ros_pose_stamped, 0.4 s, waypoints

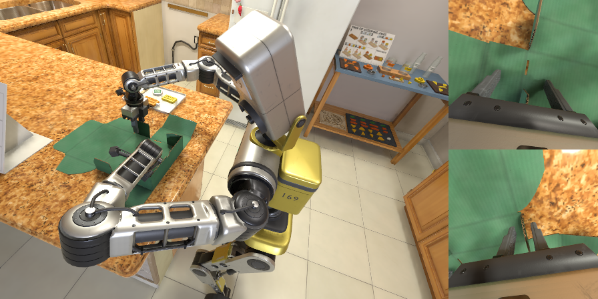R 554 -133 44, 0 0 -100, -6 -100 0, 31. L 447 103 18, 46 -3 -89, -6 -100 0, 90. Base. Camera 77 496 677, 11 -71 -69, -95 -28 13
right_pose: {position: {x: 0.5541, y: -0.1332, z: 0.0438}, orientation: {x: -1.000, y: 0.028, z: -0.001, w: 0.000}}
right_gripper: {position: 0.0314}
left_pose: {position: {x: 0.4469, y: 0.1032, z: 0.0182}, orientation: {x: 0.971, y: -0.031, z: 0.237, w: 0.009}}
left_gripper: {position: 0.0896}
base: {forward: 0.0000, left: 0.0000, turn_left: 0.000}

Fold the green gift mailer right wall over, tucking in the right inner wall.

right_pose: {position: {x: 0.5556, y: -0.1331, z: 0.0433}, orientation: {x: -1.000, y: 0.028, z: -0.002, w: 0.000}}
right_gripper: {position: 0.0254}
left_pose: {position: {x: 0.4461, y: 0.1046, z: 0.0013}, orientation: {x: 0.968, y: -0.031, z: 0.249, w: 0.007}}
